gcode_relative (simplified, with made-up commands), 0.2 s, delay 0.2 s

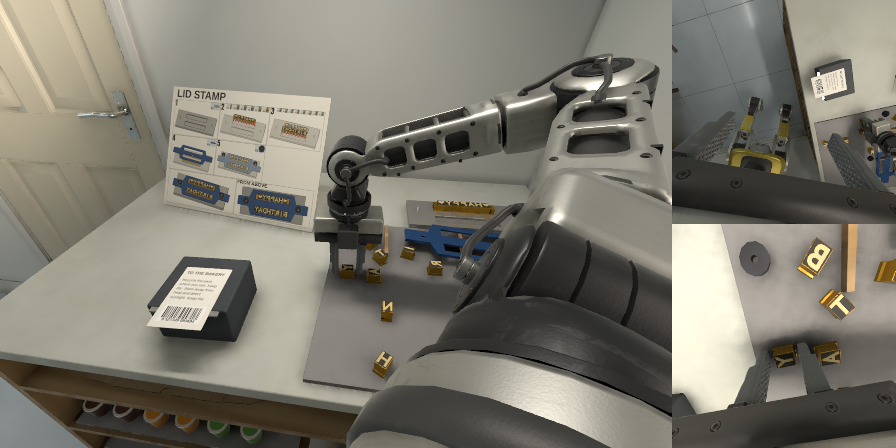R 312 -419 892, 0 0 -100, -85 -53 0, 33. L 402 -42 1276, 0 0 -100, 0 -100 0, 110. Base. Head -55 35. Camera 91 -72 1279, 47 -67 -58, -82 -58 0

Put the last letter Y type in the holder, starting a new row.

T1 G91 G1 X-0.1 Y0.2 Z1.9 A0.0 B0.0 C0.0 S12.1
